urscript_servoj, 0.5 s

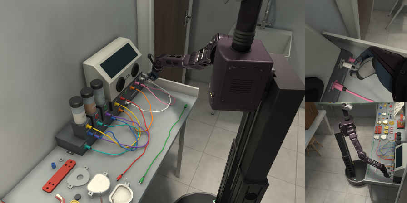R joints 11 48 4 46 46 -46 98, 433 -593 107, 71 23 -67, -30 -76 -57, 11, tips 13 22 104, 13 56 106, 6 37 62, -8 34 54, -18 32 49. Torso joints 903. Base. Camera 278 785 1012, 6 -78 -62, -100 -8 0
servoj([0.2002, 0.8307, 0.0781, 0.8097, 0.8089, -0.7987, 1.7129])
rq_move(220)
set_thumb([0.013, 0.022, 0.104])
set_index([0.013, 0.056, 0.106])
set_middle([0.006, 0.037, 0.062])
set_ring([-0.008, 0.034, 0.054])
set_little([-0.018, 0.032, 0.049])
set_torso([0.903])
set_base([0.000, 0.000, 0.0000])

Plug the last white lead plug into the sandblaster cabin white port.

servoj([0.1971, 0.8318, 0.0794, 0.8142, 0.8096, -0.8011, 1.7153])
rq_move(246)
set_thumb([0.013, 0.027, 0.104])
set_index([0.013, 0.049, 0.106])
set_middle([0.006, 0.037, 0.063])
set_ring([-0.008, 0.034, 0.055])
set_little([-0.018, 0.033, 0.050])
